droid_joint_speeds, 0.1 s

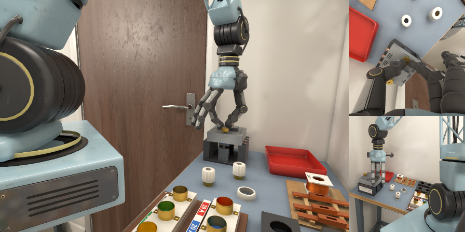R joints 27 17 35 124 -13 44 -138, 557 33 141, -2 1 -100, -90 44 2, 3, tips 0 -13 174, 30 95 176, 0 13 177, -30 94 176. Torso joints 479. Camera 88 -397 264, 53 83 -17, 84 -54 0

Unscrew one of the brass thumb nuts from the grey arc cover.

[0.27, 0.10, 0.34, -0.04, -0.21, 0.10, -1.43, 1.00, 0.000, 0.000, 0.000, 0.000, 0.000, 0.000, 0.000, 0.000, 0.000, 0.000, 0.000, 0.000, 0.000]
